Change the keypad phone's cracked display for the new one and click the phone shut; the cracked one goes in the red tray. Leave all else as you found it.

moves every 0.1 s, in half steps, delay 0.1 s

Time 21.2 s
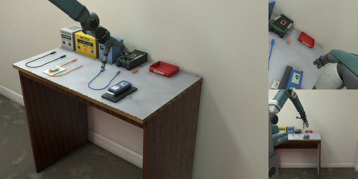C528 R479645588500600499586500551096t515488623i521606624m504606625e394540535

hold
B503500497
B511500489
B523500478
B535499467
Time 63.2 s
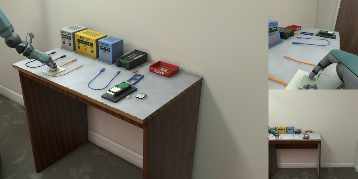C528 R394677649537581547579500439011t515526625i516560626m506544574e302562640

Rt501512497i502492496m500500497
Rt500509498i501493498m500500497
Rt500505499i500496499m500500497
Rt500504499i500497499m500500497
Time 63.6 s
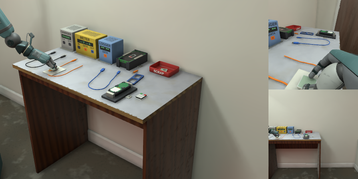C528 R394677649536581547579500439009t516528624i516560625m507544571e302562640

Rm500500497
Rm500500497
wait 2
R500498500
R500494500
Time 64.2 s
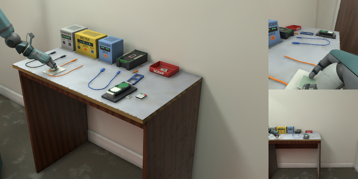C528 R394677649536581547579500439009t516528624i516560625m507544567e302562640

R500492500
R500492500
R500492500
R500490500
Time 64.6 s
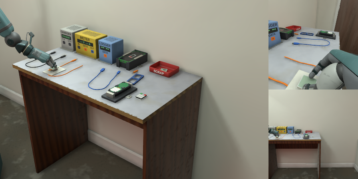C528 R394675649536581547579500439009t516528624i516560625m507544567e302561640

R500486500
R500482500
R500470500
R500458500
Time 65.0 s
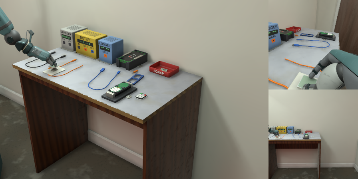C528 R394672649536581547579500439009t515528624i516560625m507544567e299558640

R498456500
R500462500
R500478500
hold
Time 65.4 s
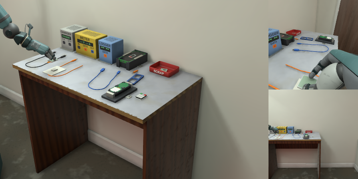C528 R394663649537581547579500439009t515528624i516560625m507544567e296553640

hold
hold
R500500498 B502500502
B509500504
